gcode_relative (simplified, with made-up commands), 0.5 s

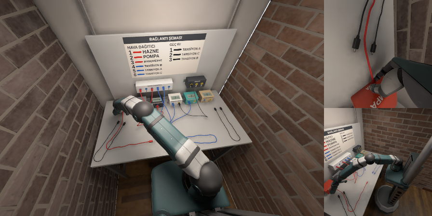R 658 449 46, 65 -24 -72, -16 89 -43, 3, tips 16 33 124, 18 55 126, 6 45 63. Base. Head -7 50. Camera 16 164 811, 64 -8 -77, -12 -99 0

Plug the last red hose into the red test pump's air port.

G91 G1 X11.0 Y-4.1 Z1.1 A2.0 B-0.6 C-1.8 S0.0
M100 (thumb) 3.1 13.7 -11.0
M100 (index) 3.7 -14.0 -12.8
M100 (base) -0.1 0.0 0.1
